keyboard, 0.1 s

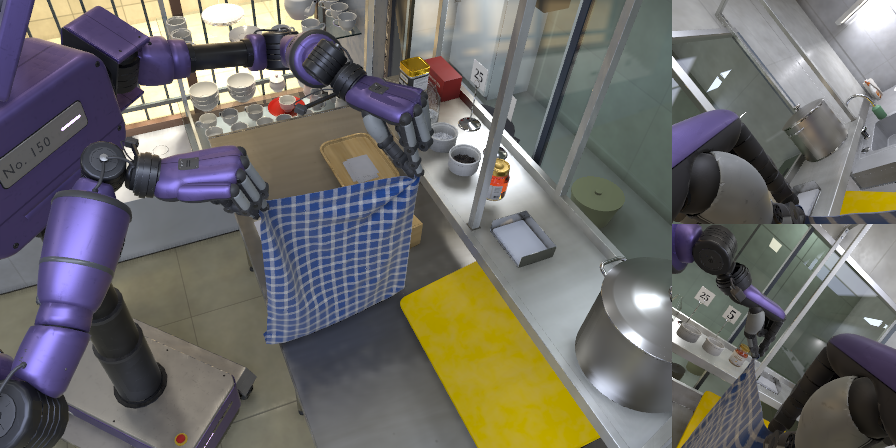R -179 889 895, 52 85 9, 84 -53 12, 0, tips 25 61 218, 30 83 218, 11 79 110, -18 75 98, -39 74 89. L 181 895 1027, 44 84 -32, -67 54 51, 0, tips 28 -65 219, 29 -88 219, 11 -79 109, -18 -75 97, -39 -73 89. Camera 1476, -1 73 69, 100 1 0

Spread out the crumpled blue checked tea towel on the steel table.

R> d4 f14 s12 L> d4 f14 s13
